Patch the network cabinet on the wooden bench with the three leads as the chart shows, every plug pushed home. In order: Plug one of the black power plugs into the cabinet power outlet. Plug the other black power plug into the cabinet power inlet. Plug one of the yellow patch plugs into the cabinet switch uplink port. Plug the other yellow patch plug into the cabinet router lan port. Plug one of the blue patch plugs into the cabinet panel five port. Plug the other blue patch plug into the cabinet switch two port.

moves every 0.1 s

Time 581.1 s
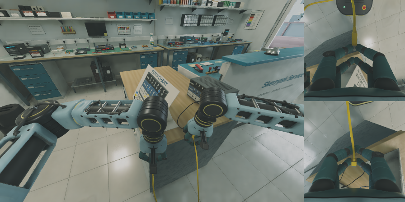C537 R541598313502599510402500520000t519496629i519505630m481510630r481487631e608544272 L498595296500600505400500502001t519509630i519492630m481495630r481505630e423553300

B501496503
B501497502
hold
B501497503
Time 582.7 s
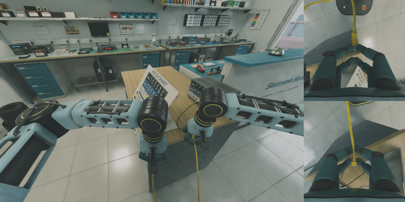C537 R541598313502599510402500520000t519496629i519505630m481510630r481487631e608544272 L498595296500600505400500502001t519509630i519492630m481495630r481505630e423553300

hold
B500499501
B501498502
B501497502
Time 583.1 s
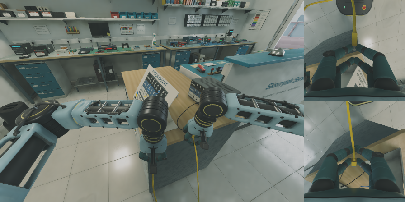C537 R541598313502599510402500520000t519496629i519505630m481510630r481487631e608544272 L498595296500600505400500502001t519509630i519492630m481495630r481505630e423553300

B501496503
B501495504
B502494505
B502493505
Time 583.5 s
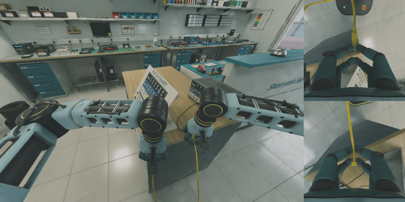C537 R541598313502599510402500520000t519496629i519505630m481510630r481487631e608544272 L498595296500600505400500502001t519509630i519492630m481495630r481505630e423553300

B502493506
B502492507
B503491507
B503491507
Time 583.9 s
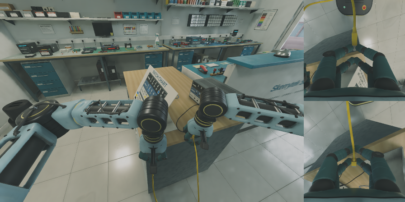C537 R541598313502599510402500520000t519496629i519505630m481510630r481487631e608544272 L498595296500600505400500502001t519509630i519492630m481495630r481505630e423553300

B503490508
B503490509
B503490509
B503490508
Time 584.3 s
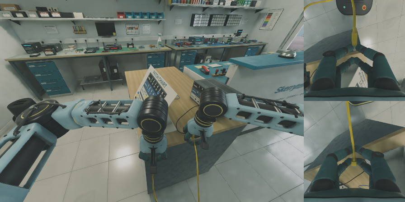C537 R541598313502599510402500520000t519496629i519505630m481510630r481487631e607544272 L498595296500600505400500502001t519509630i519492630m481495630r481505630e422553300

B503489508
B503489509
B503489509
B503490508
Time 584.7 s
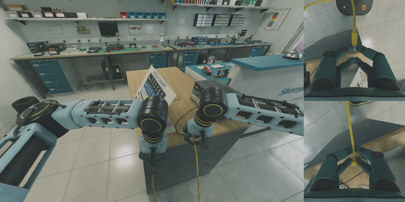C537 R541598313502599510402500520000t519496629i519505630m481510630r481487631e607544272 L498595296500600505400500502001t519509630i519492630m481495630r481505630e422553300

B503490508
B503490508
B503491508
B502492507
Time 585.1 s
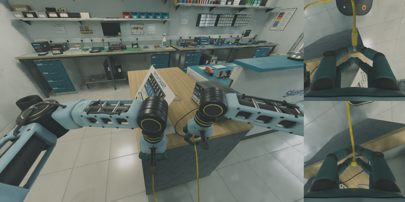C537 R541598313502599510402500520000t519496629i519505630m481510630r481487631e607544272 L497595296500600505400500502001t519509630i519492630m481495630r481505630e422553300

B502492506
B502492505
B502493505
B502495505
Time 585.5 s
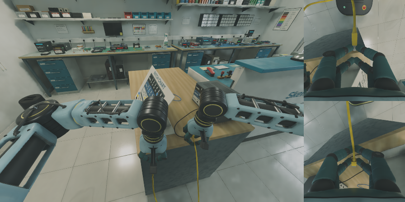C537 R541598313502599510402500520000t519496629i519505630m481510630r481487631e607544272 L497595296500600505400500502001t519509630i519492630m481495630r481505630e422553300

B502496504
B501496503
hold
B500498502
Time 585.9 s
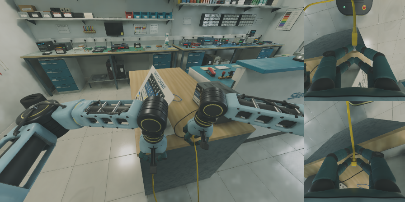C537 R541598313502599510402500520000t519496629i519505630m481510630r481487631e608544272 L497595295500600505400500502001t519509630i519492630m481495630r481505630e422553299

hold
hold
B501499501
B501497502
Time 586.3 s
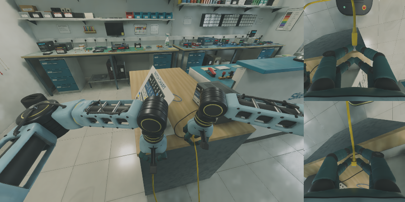C537 R541598313502599510402500520000t519496629i519505630m481510630r481487631e608544272 L498595296500600505400500502001t519509630i519492630m481495630r481505630e423553300

B501495503
B502494504
B502493506
B502493507
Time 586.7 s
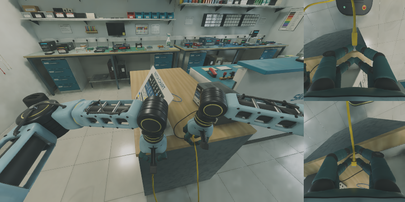C537 R541598313502599510402500520000t519496629i519505630m481510630r481487631e607544272 L498595296500600505400500502001t519509630i519492630m481495630r481505630e422553300

B502492507
B503491507
B503490508
B503490508
